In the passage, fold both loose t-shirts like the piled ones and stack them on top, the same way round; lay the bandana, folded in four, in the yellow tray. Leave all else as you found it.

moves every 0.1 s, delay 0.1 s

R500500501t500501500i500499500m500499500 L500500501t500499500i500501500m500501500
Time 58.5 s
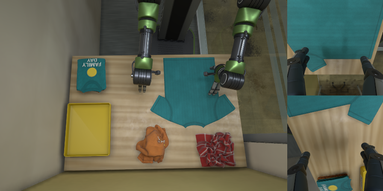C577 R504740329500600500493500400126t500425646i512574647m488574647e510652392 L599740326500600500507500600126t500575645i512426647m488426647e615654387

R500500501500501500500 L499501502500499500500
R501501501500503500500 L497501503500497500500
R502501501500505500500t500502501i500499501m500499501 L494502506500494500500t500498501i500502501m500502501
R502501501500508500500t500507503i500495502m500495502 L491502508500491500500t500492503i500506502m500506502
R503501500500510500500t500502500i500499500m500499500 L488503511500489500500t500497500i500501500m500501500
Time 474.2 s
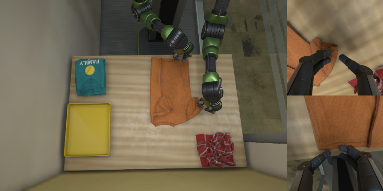C577 R561757368500600500400500502020t500481646i512518646m488518647e502737435 L593761291493600500576505436019t500519646i512483647m488483647e597717387

L500511502501500500500t500499500
L500512502501500499500t500499500i500501500m500501500
L500511502m500501500
L500509502
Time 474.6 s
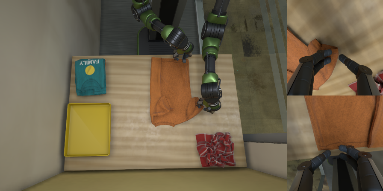C577 R561757368500600500400500502020t500481646i512518646m488518647e502737435 L593765292494600501576505436017t500517646i512484647m488484647e597717388

L500507502
L500505501
hold
hold
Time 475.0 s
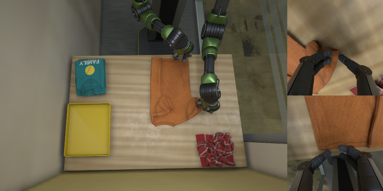C577 R561757368500600500400500502020t500481646i512518646m488518647e502737435 L593767292494600501576505436016t500517646i512484647m488484647e597717388

L500500501
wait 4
L500501501
hold
L500502501
hold
hold
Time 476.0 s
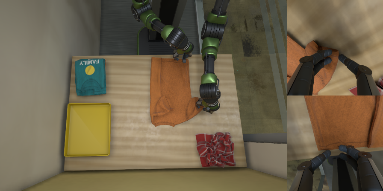C577 R561757368500600500400500502020t500481646i512518646m488518647e502737435 L593768292494600501576505436016t500517646i512484647m488484647e597718388

hold
L500501500
hold
L500502501
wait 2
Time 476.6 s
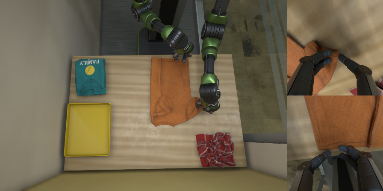C577 R561757368500600500400500502020t500481646i512518646m488518647e502737435 L593768292494600501576505436016t500517646i512484647m488484647e597717388

hold
Lt500497499i500502499m500502499
Lt500493497i500505498m500505498
L499502501t500490496i500508497m500508497
Lt500492497
hold
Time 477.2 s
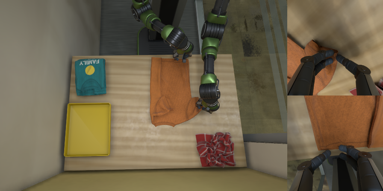C577 R561757368500600500400500502020t500481646i512518646m488518647e502737435 L593769292494600501576505436003t500509643i512490645m488490644e597718388

Li500502500m500502500
L500501501t500501501i500500501m500499501
Lt500503502i500498502m500498502
L500502501t500504502
Lt500503502m500498501
L500502501501500500500i500498501
Lt500502501m500498501
hold
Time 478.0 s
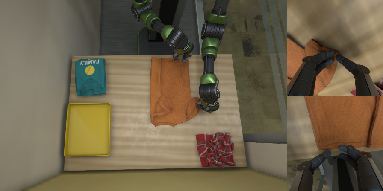C577 R561757368500600500400500502020t500481646i512518646m488518647e502737435 L593769292494600501576505436003t500511644i512491645m488490645e597718388

Lt500502501i500497501m500498501
L499502502t500500501i500498501m500499500
Lt500497499i500501500m500502499
L499502502t500494497i500504499m500504498
Lt500495498m500504499
Lt500493497i500505498m500506498
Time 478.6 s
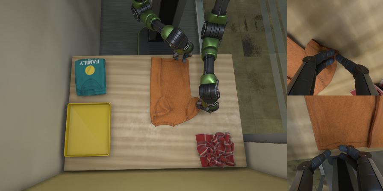C577 R561757368500600500400500502020t500481646i512518646m488518647e502737435 L593769293494600502576506436000t500507643i512493645m488492645e596717388

Lt500492497i500506498m500507498
L499501501t500486493i500511495m500511495
L499501502t500485491i500513494m500513494
Lt500485491m500513494
L500502501m500513494
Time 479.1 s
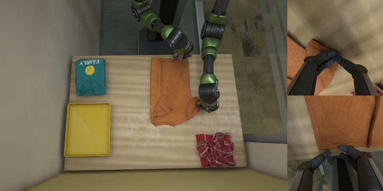C577 R561757368500600500400500502020t500481646i512518646m488518647e502737435 L592769293494600502576506436000t500504642i512495644m488494644e596718388

Lt500486492
hold
L500501501
hold
L500502501
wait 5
R502501500 L500501501
R504501500
R508502500 L500500501
R510503501 L500499501
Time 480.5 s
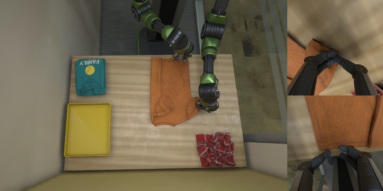C577 R562757368500600500400500502020t500481646i512518646m488518647e502737434 L592769293494600502576506436000t500504642i512495644m488494644e596718388

R513504501 L500497501499499501500
R514505501 L499495501
R514505500499500501500 L499494501500499502500
R514506500 L499492500500499503500
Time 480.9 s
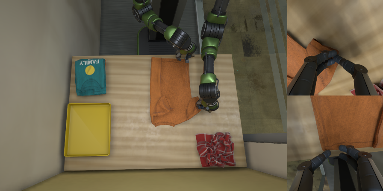C577 R566758368500600501400500502020t500481646i512518646m488518647e503736433 L592768293494600501577506436000t500504642i512495644m488494644e596718389

R514507500499500501500 L499491500500498504500
R514508500500500501500i500501500m500501500 L499490501500497505500
R512508500500500502500 L498490501500496507500
R510508501500500502500 L498489501501495508500
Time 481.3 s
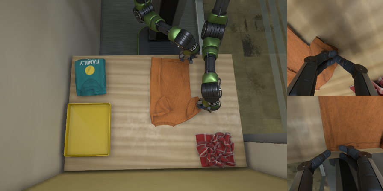C577 R571760368498600500400498502020t500481646i512518647m488518647e505736431 L592765293489599501578509438000t500504642i512496644m488494644e597718388

R508507501500500502500 L498491500501496507500
R505506500 L499493501501497505500
R503504500
R501502501
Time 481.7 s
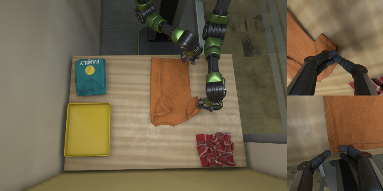C577 R574763367495600500400495502020t500481646i512518647m488518647e507736430 L591762293481598501580517442000t500504642i512496644m488494644e598717387

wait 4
R499501501
hold
hold
hold
R500502501
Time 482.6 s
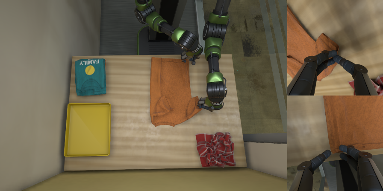C577 R574763368495600500400495502020t500481646i512518647m488518647e507736430 L591761293480598501580517442000t500504642i512496644m488494644e599717387

R500504500
R500506500
R500508500
R500509500
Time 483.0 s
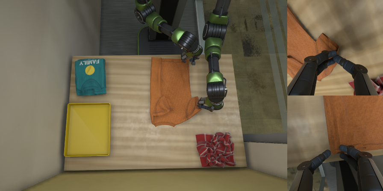C577 R574764367495600500400495502020t500481646i512518647m488518647e507736430 L591761293480598501580517442000t500504642i512496644m488494644e599717387

R500509499499499499500
R500508499
R500506500
hold
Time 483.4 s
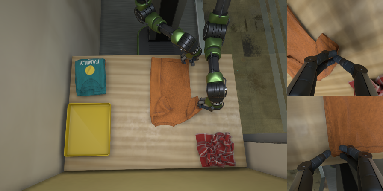C577 R574767367496600500400496501020t500481646i512518647m488518647e506736431 L591761293480598501580517442000t500504642i512496644m488494644e599717387

R500502501500500500500
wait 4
R500501500
hold
R500502501
R500502501
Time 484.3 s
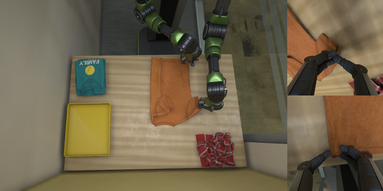C577 R575768367496600500400496501020t500481646i512518647m488518647e506736431 L591761293480598501580517442000t500504642i512496644m488494644e599717387

R500503501
hold
R499502501
R499502501
Rt500499500
hold
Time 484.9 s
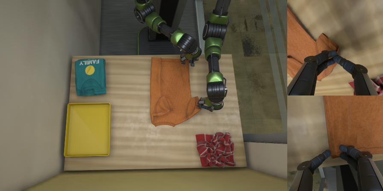C577 R575769367496600500400496501021t500480646i512518646m488518646e506736431 L591761293480598501580517442000t500504642i512496644m488494644e599717387

hold
Rt500503499i500499500m500499500
R499502501t500506498i500496499m500496499
R498502501t500511497i500493498m500492498
Rt500515494i500488496m500488496
R498501501t500518491i500485494m500485494
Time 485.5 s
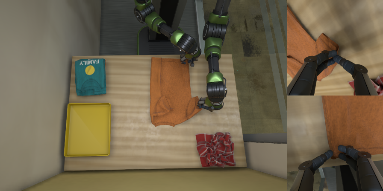C577 R574769367496600500400496501008t500488643i512514645m488513645e506736431 L591761293480598501580517442000t500504642i512496644m488494644e599717387

Rt500513494i500488496m500488496
R498501501t500510496i500490497
R498502501i500491497
R498502500t500512494i500489495m500489495
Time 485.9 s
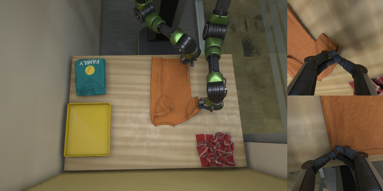C577 R574769367496600500400496501000t500495641i512508644m488508644e506736432 L591761293480598501580517442000t500504642i512496644m488494644e599717387

R498503500t500513494m500488495
R497503501i500488495
R497502501m500488495
Rt500513493
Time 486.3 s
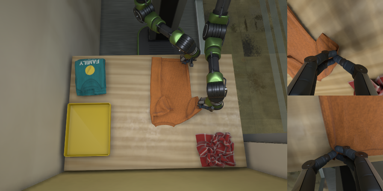C577 R573769367496600500400496501000t500495641i512507644m488508644e505736432 L591761293480598501580517442000t500504642i512496644m488494644e599717387

Ri500488495m500487495 L499500500
Rt500514493
hold
L500500501
Ri500488494m500487494
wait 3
R499500501 L498498501
R499499501 L495495501500499501500
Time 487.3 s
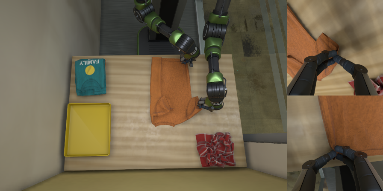C577 R573769367496600500400496501000t500495642i512507644m488507645e505736432 L591761293480598501580517442000t500504642i512496644m488494644e599717387

R498496502500500499500 L492491500
R498493502 L489488500499499501500
R496491502 L486486500499499501500
R495490502500501499500 L483484501500498502500
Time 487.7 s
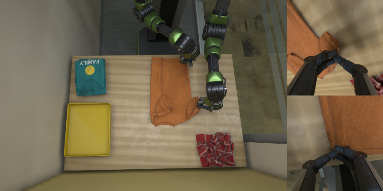C577 R572768367497600500400497501000t500495642i512507644m488507645e505736432 L589758293479598501580518443000t500504642i512496644m488494644e598716387

R494490502500501498500 L482483501500498502500
R493491502 L482483501500498502500
R493491502500500498500 L481484501500498503500
R492492502500500498500 L481484501501498503500
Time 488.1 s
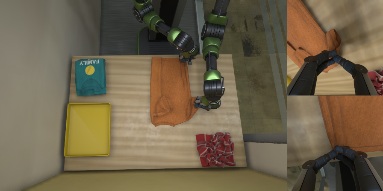C577 R570764367499600500400499502000t500495642i512507644m488507645e504736433 L582752293477597500581519445000t500504642i512496644m488494644e595715385

R490492502500500497500 L481484500501498504500
R488492502500500497500 L481484500501498505500
R486493501500500497500 L480485501500498505500
R485495501500500497500 L479486501500498504500
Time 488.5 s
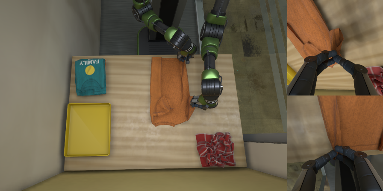C577 R567761368502600500400502502000t500495642i512507644m488507645e502737434 L575747293472596500582524447000t500504642i512496644m488494644e593713383

R484497501500500497500 L478488501500498503500
R483500502500500497500 L477490501500498502500
R482501502500500497500 L476493501499498501500
R482502501500500496500 L476494501499497500500
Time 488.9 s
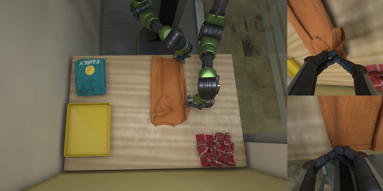C577 R561759368506600500400506502000t500495642i512507644m488507645e500737437 L568742293468595500582527449000t500504642i512496644m488494644e590711382

R481503501500500496500 L476496500498497500500
R482504501500500496500 L476499500498497500500
R484506501499500496500 L478503501498497500500
R487507501500500496500 L480505501498497500500
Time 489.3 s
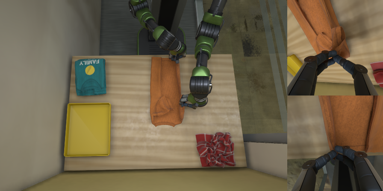C577 R555760368511599500401511502000t500495642i512507644m488507645e497737441 L559740292468595497584526452000t500504642i512496644m488494644e586709381

R490506501500500497500 L485505501
R493505501500500498500 L489504501499498500500
R496504501 L494503501499499500500
hold
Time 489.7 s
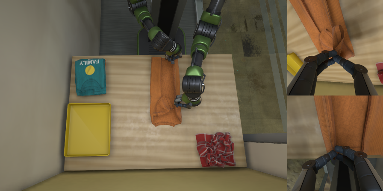C577 R551762368515599500401515502000t500495642i512507644m488507645e495737445 L552742292469595494585525454000t500504642i512496644m488494644e583709382

hold
hold
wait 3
R500501501500500499500 L499501501
R499502501500500498500 L498502501500499500500
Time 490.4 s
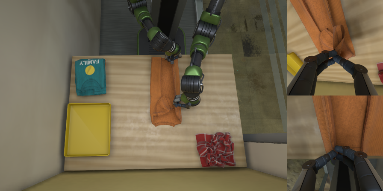C577 R550762368515599500401515502000t500495642i512507644m488507645e495737445 L552742292469595493585525454000t500504642i512496644m488494644e583709382

R498503501500500497500 L495503501
R497503501499500496500 L493504501499499499500
R496504501499500496500 L491505501499499499500
R496505502499500496500 L490505501499499499500
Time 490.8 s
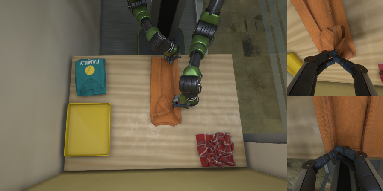C577 R550763368519598500402519501000t500495642i512507644m488507645e495737446 L550743292469595493586524455000t500504642i512496644m488494644e582709382

R496505502500500496500 L490506500499498499500
R496505501500500496500 L490507500
R496504501 L491507501499499499500
R497504501500500498500 L492506501499499499500
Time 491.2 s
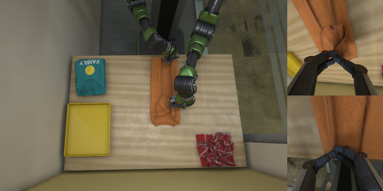C577 R548764368524597499403524501000t500495642i512507644m488507645e494737449 L546745292471595491587523456000t500504642i512496644m488494644e580708382

R498503501 L494504501499499499500
R498503501500500499500 L496503500
hold
L499501501
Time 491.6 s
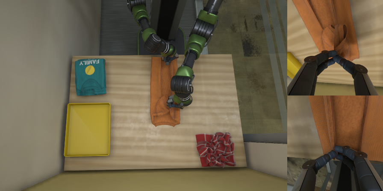C577 R547765368526597499403526501000t500495642i512507644m488507645e494737450 L544747292472595490588521457000t500504642i512496644m488494644e578708382

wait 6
Rt500512494i500489496m500489495
Rt500509496i500492497m500491496
R499501500t500508497i500493497m500493497
Rt500504498i500496498m500495498
Rt500496502i500503501m500502501
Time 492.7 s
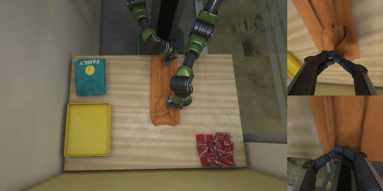C577 R547765368526597499403526501000t500495642i512507645m488507645e494737450 L544747292472595490588521457000t500504642i512496644m488494644e578708383

R499500501t500490503i500507501m500507501
Rt500489504i500508502m500508502
R499500501t500490502i500507501m500507501
R499501501t500495501
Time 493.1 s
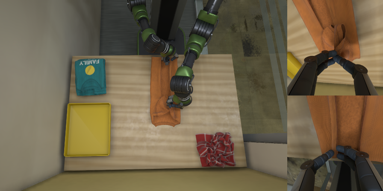C577 R547765368526597499403526501011t500485645i512514646m488514646e494737450 L544747292472595490588521457000t500504642i512496644m488494644e578708383

Rt500498500
hold
Rm500501500
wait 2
R498498501t500499500i500501500 L500501500
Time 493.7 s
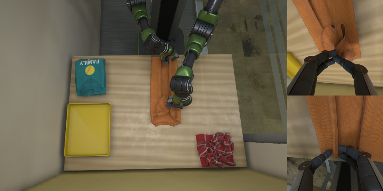C577 R546765368526597499403526501017t500482646i512517646m488517647e494737450 L544747292472595490588521457000t500504642i512496644m488494644e578708383

R496495501t500498500i500502500m500502500 L500501500500500499500
R493491501 L499502500500499498500
R491488500500501500500t500497500i500503500m500503500 L498502501
R487486500i500503500 L497503501499499498500
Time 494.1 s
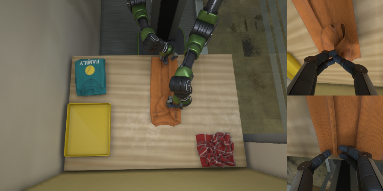C577 R544762368526597499403526502021t500480646i512519646m488519647e494737450 L544747292474596490588520457000t500504642i512496644m488494644e578707382

R484486501498501500500t500497500i500504500m500503500 L496504501499500498500
R481486501496500500500t500497500m500503500 L495505501499499498500
R480488500495500500500t500497500i500503500m500504500 L494505501499499498500
R479489499495500500500t500496500i500504500m500504500 L494505501499498497500
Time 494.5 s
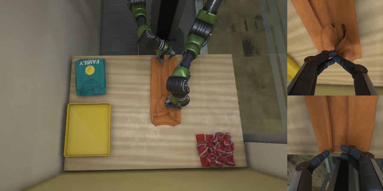C577 R539758368526596496404526502028t500477646i512522646m488522647e494737451 L542749292476596489589518458000t500504642i512496644m488494644e577707382

R479491499495501501500 L493506500499498497500
R479492499495501501500t500496500i500504500m500504500 L492506500499498497500
R480493498495501501500i500503500 L492507501499498498500
R480494498496500500500t500495500i500505500m500505500 L492507501499498498500
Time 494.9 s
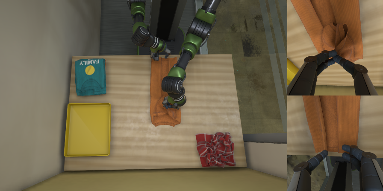C577 R531754367526596490403526501036t500473646i512526647m488526647e495737453 L540751292479597488590514460000t500504642i512496644m488494644e574705382

R481496497496500500500t500497500i500503500m500503500 L492508501499497497500
R483497497497501500500t500495500i500505500m500505500 L491509500499497497500
R484499497497501501500i500503500 L490510501499498497500
R485499497t500495500i500505500m500505500 L491511500498498497500
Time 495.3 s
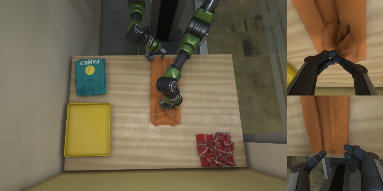C577 R523752365526595485404526500047t500467646i512531647m488531647e496737454 L536754291484598486592510463000t500504642i512496644m488494644e571703381

R486500497498500500500 L491512501498498497500
R488500497498500500500t500496500i500505500m500505500 L492513501498498497500
R490500497 L493511501499498497500
R493500498t500497500i500503500m500503500 L494509500
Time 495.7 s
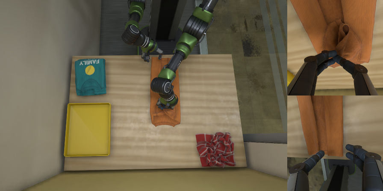C577 R519752364526595483404526500055t500463646i512535647m488535647e497737453 L533758291487598484593506465000t500504642i512496644m488494644e568701381

R495500499i500502500 L496507500499499499500
hold
L499502501
hold
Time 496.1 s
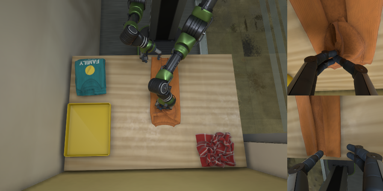C577 R517752363526595483403526500059t500461646i512538647m488537647e497737452 L532760291489598483594504466000t500504642i512496644m488494644e566699380

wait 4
R501501500
hold
hold
R501500501
hold
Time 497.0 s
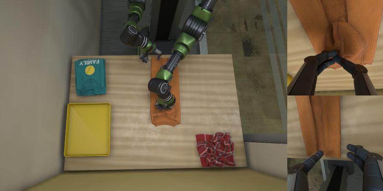C577 R517752363526595483403526500059t500461646i512538647m488537647e497737452 L532760291489598483594504466000t500504642i512496644m488494644e566699380

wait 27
L499501501499499499500
L497502500
L495503500497498500500
L493504500496498500500
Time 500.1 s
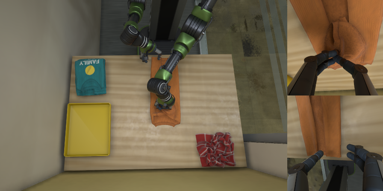C577 R517752363526595483403526500059t500461646i512538647m488537647e497737452 L531760291490598481594503467000t500504642i512496644m488494644e565698380

L491505501495497499500
L490505501494497499500
L489505501494496498500
L490505501494497498500
